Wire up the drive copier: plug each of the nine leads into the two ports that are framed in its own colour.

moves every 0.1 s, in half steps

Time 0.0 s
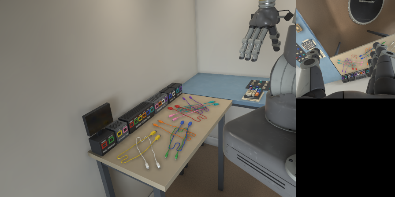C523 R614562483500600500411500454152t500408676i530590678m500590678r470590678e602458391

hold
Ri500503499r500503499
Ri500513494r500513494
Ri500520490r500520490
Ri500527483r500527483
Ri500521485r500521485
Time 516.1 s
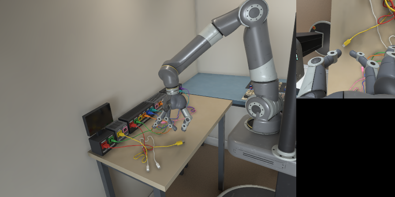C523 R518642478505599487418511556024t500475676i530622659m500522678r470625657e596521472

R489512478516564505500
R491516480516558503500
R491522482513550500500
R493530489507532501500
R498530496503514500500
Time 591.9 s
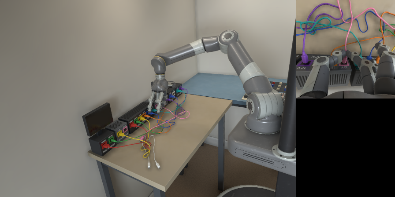C523 R501649558493599487448485416000t500489676i530595676m500506678r470595676e598560542

R502498501t500515492i500509496m500477486r500508496
R500498500t500499498i500517491m500498497r500517491
R499496502502500501500t500490500i500522487m500512500r500522487
R500486500t500488501i500516489m500514501r500516489e504498498
R503476497500498500500t500490501i500512490m500513501r500514489e505494497
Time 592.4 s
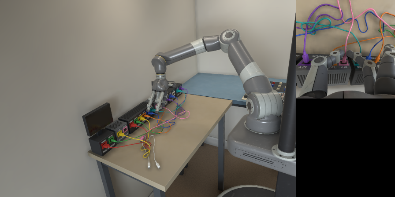C523 R501647557493599488448486416010t500482676i530618663m500515678r470616664e600559541

R501474486501490498500t500495500i500505496m500506500e502488491
R497478472503478500500t500499500i500510491m500501500
R492488455504466498500i500508493m500498500
R488496442505454497500t500501500i500505496
R483502422507438498500
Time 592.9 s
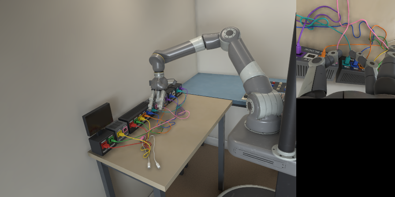C523 R500643548497599490472489405019t500478676i530624658m500520678r470625657e598555538

R482502408508426499500e472494487
R479502401510420500500e472494487
R479502401509420502500e469492485
R483502412506430502500e473492486
R487502427506442502500e478496490
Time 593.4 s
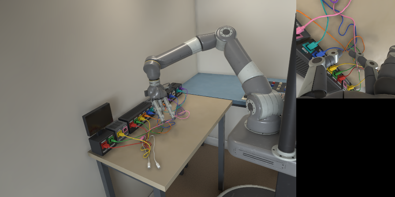C523 R495643522501600498544498410018t500478676i530625657m500519678r470625657e590553534

R490502448503458503500
R493500464502472501500
R497500482500486500500
hold
hold
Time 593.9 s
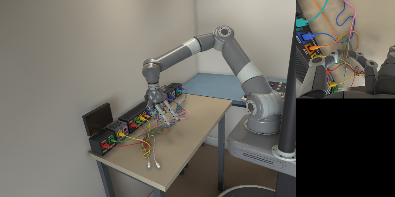C523 R493644513500600500564500423018t500478676i530625657m500519678r470625657e587552533

hold
hold
R508510499500498500500
R516522500500496500500
R518528499499496502500
